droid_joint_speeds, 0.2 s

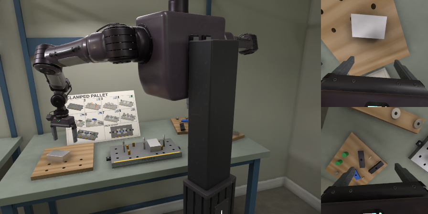R joints 65 90 -79 122 -78 -7 105, 333 -383 189, 0 0 -100, -28 96 0, 110. L joints 82 34 -114 57 -62 9 64, 580 310 83, 0 0 -100, 80 60 0, 110. Torso joints 887. Base. Camera -537 547 525, 76 -59 -27, -62 -79 -2

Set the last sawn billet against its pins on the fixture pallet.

[0.00, 0.01, 0.00, 0.02, 0.00, 0.00, 0.01, 0.00, 0.02, 0.25, 0.02, 0.31, 0.02, -0.12, 0.03, 0.00, 0.000, 0.000, 0.000, 0.00]
